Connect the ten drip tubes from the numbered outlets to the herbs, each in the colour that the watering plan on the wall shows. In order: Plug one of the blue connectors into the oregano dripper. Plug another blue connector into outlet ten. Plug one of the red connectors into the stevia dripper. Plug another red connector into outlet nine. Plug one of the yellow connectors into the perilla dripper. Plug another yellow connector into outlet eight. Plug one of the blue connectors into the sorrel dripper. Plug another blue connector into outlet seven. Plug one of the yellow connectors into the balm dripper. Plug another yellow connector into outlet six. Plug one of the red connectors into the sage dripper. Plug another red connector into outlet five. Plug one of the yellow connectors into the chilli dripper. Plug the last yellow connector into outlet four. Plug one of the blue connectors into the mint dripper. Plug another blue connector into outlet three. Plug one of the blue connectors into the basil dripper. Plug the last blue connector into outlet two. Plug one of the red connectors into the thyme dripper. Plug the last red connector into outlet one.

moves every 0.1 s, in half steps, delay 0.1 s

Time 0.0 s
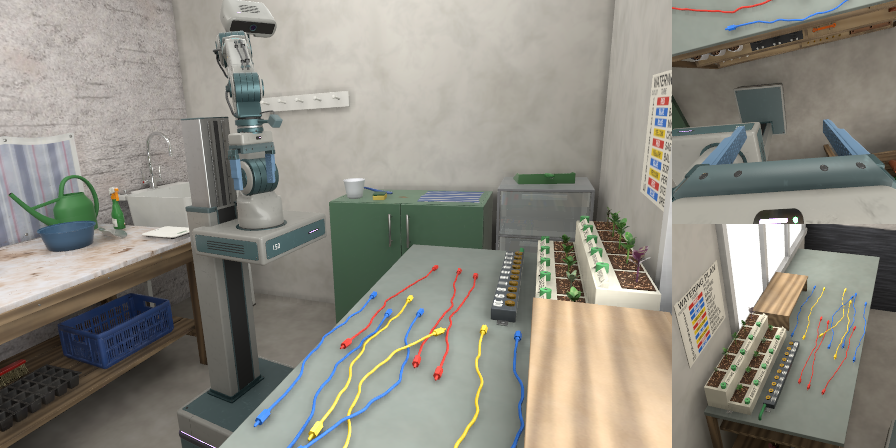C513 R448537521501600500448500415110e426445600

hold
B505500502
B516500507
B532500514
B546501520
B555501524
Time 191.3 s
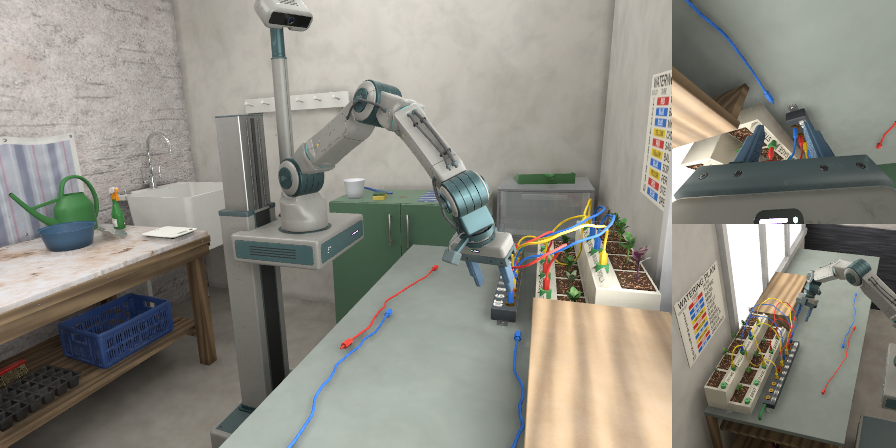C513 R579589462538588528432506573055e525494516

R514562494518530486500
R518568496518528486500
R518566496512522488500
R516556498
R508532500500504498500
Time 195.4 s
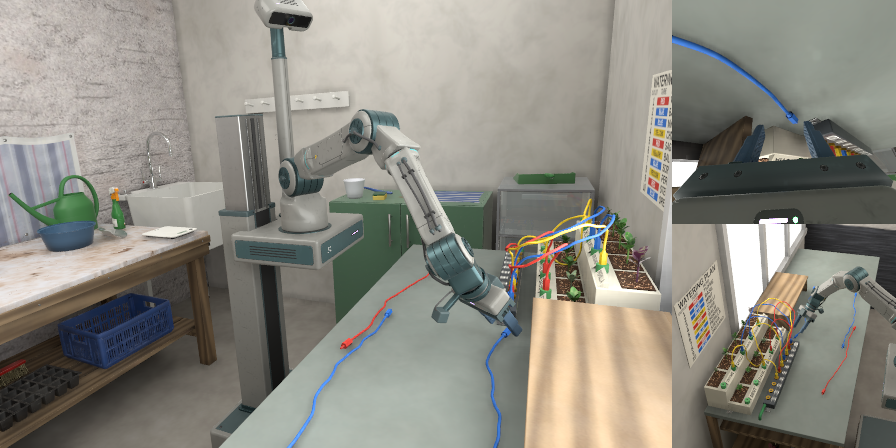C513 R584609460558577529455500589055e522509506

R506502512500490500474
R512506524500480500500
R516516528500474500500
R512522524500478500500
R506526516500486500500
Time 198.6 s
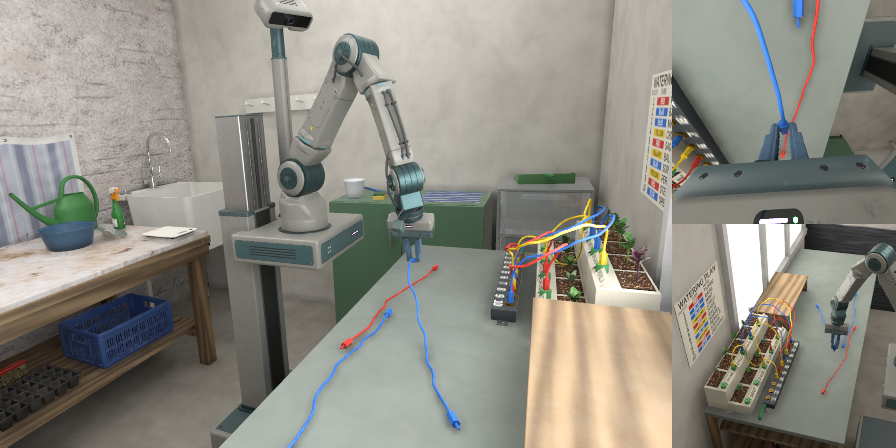C513 R548593528511596526406501535013e515461550

R535498604482474506500
R543498602482474504500
R547498600482474502500
R547500600482474502500
R549500600482474500500
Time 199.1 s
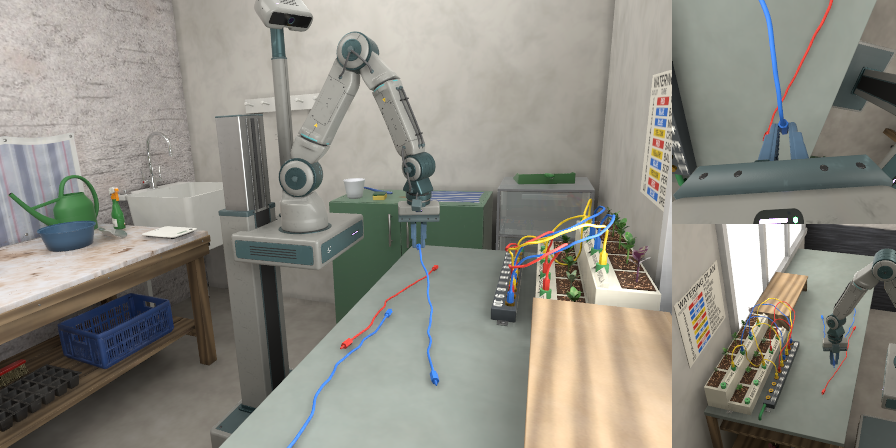C513 R557592555502599512401500512013e518457571

R549500600480474500500
R547498600480476498500
R547498600480476498500
R547500600482474496500
R549500600482474496500
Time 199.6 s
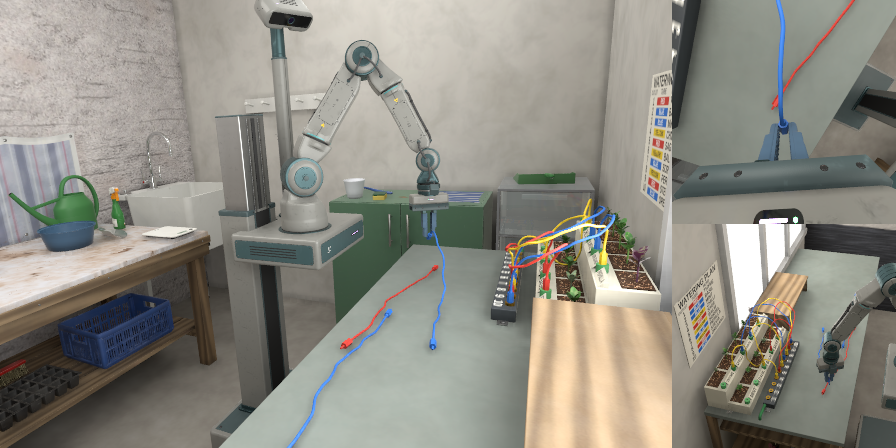C513 R569592581501600494401500490013e521460595

R549500602482474496500
R549500602480474494500
R549500602480474492500
R549500602482474492500
R549500602482474492500
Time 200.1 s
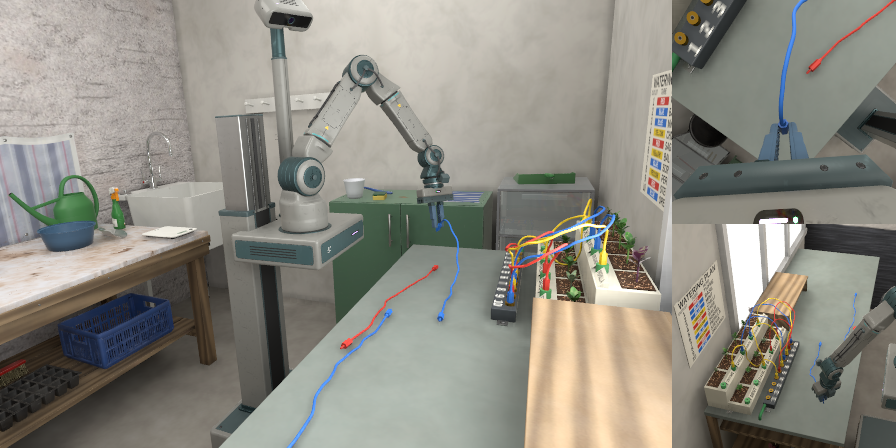C513 R582592608508597478406500467013e520468619

R549500602482472490500
R549498604484472490500
R553498602484474488500
R561496591484474488500
R578488549484474486500
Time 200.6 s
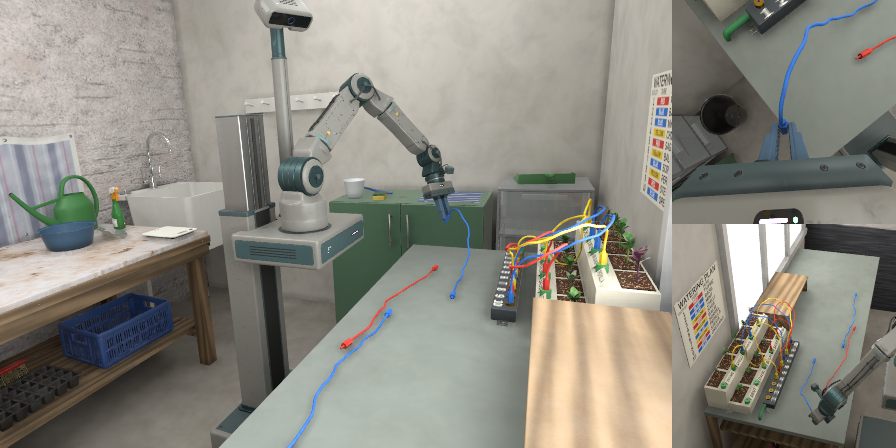C513 R595591635522592467416500445013e518480638

R592476499484474486500
R592470449486478486500
R583470421486484484500
R577470409486490484500
R577472407486496484500
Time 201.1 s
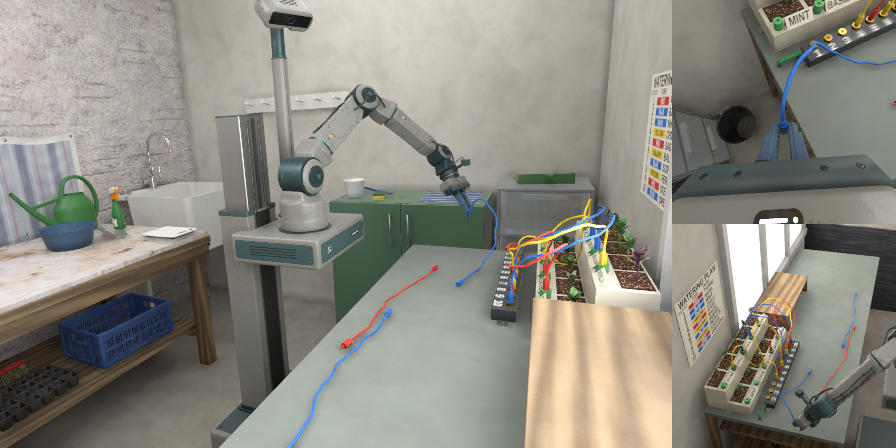C513 R617586633540583460429500430013e522487641

R577474409486500484500
R579478409486500484500
R579486411484500484500
R583494413486500484500
R583504415488500486500
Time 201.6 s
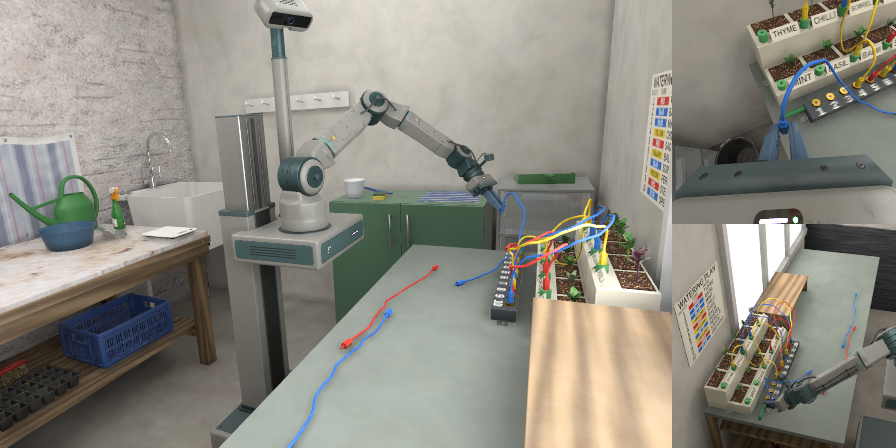C513 R637580609551571451430500428013e531493638

R581514419490500488500
R575532425492500492500
R565546437494500494500
R548548454
R528542472
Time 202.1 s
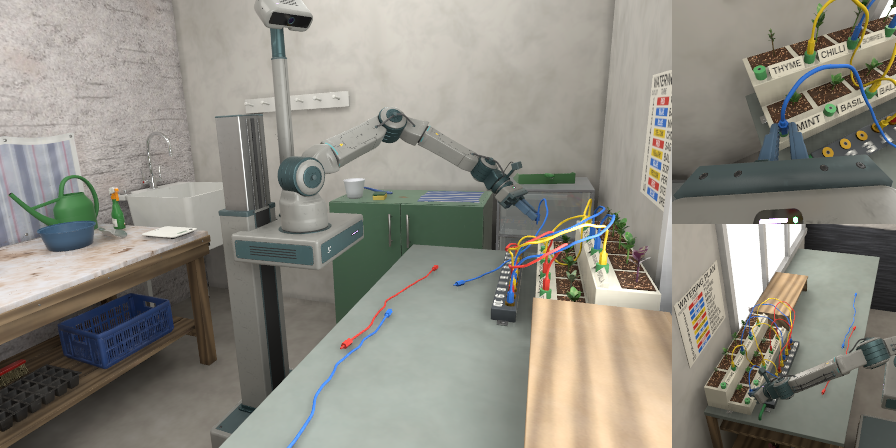C513 R657586589556561444430500429013e546509631

R512524488
hold
hold
hold
hold
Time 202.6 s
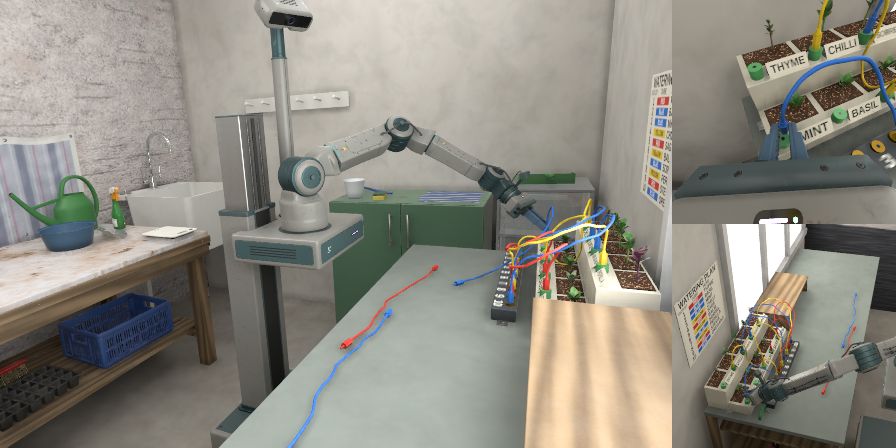C513 R661591586557561444430500429013e550515629

hold
hold
R498502506
R498506510
R498512510
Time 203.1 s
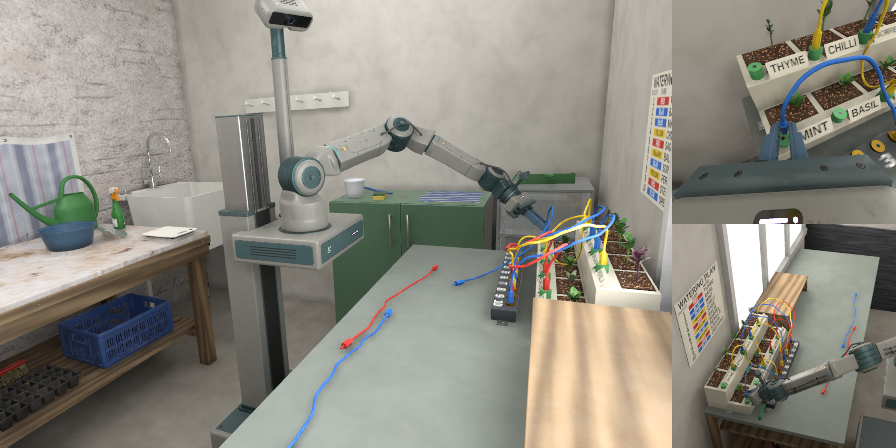C513 R661591586557561445430500429013e550515629

R500516504
R500520500
R500524498502500502500
R500528498
R500532498504500504500
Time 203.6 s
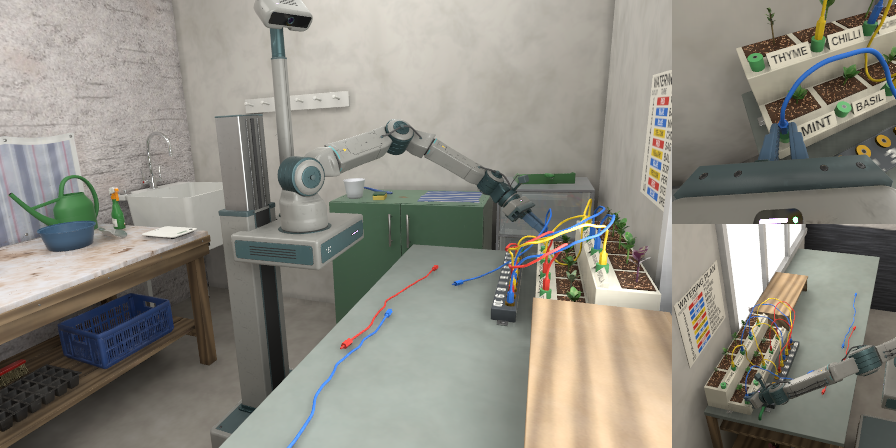C513 R661595587557561445430500429013e550518630

R500530500
R500524500
R498512500500498502500
R498502500
R498498500500500502500
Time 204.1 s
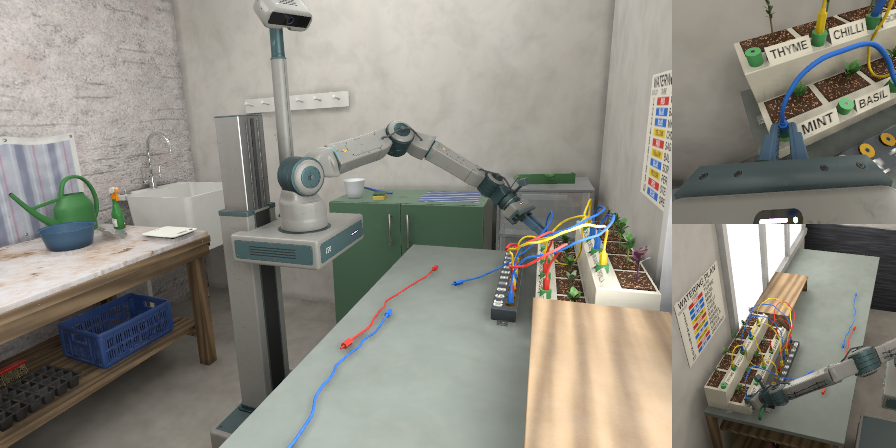C513 R661597587557561445430501428013e550519630

R498496500500500500500
hold
hold
R498498500
R498500500498500500511
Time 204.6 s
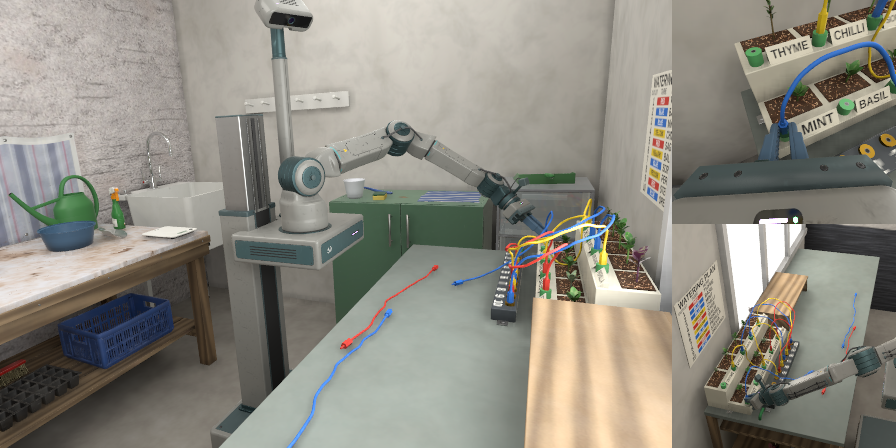C513 R661597587557561445431501428013e550519630

hold
hold
hold
R498496502
R484476516
R468454532502500502500
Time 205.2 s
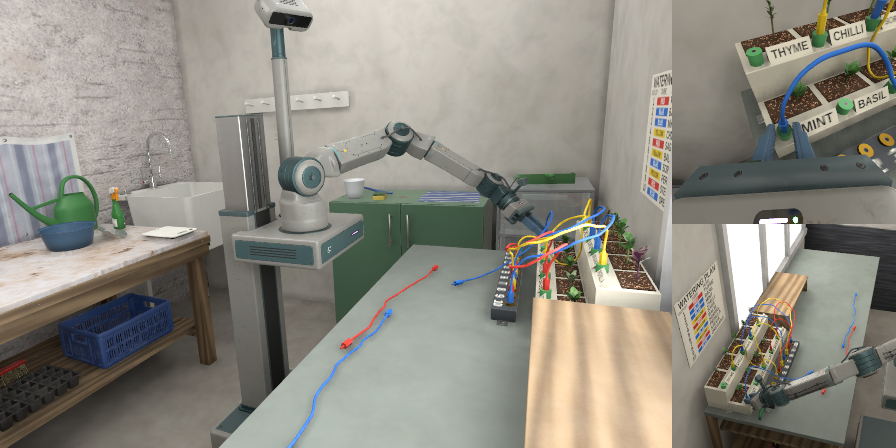C513 R660596588557561445430500428024e550519630

R450442548508494512500
R443448555512488522500
R443460555512484528500
R443474555512484532500
R440484549510484536500
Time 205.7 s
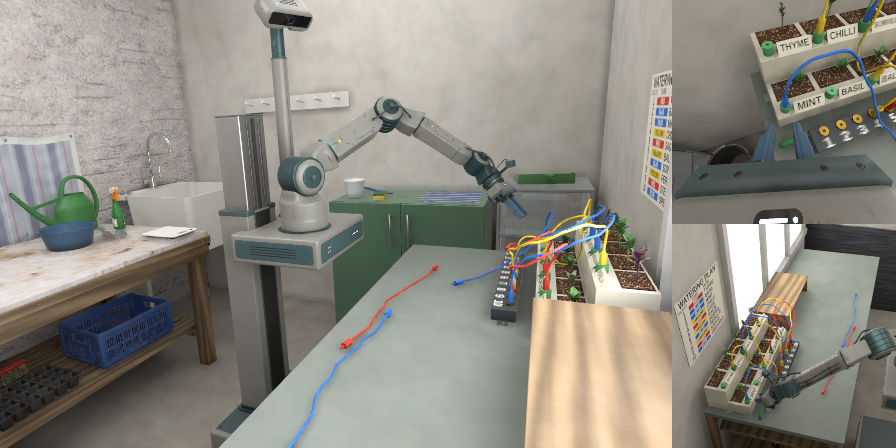C513 R647584601552573455438496422024e542499630

R436490537506482538500
R434496513504482538500
R434504487502484536500
R442510461500482536500
R452516448500480536500
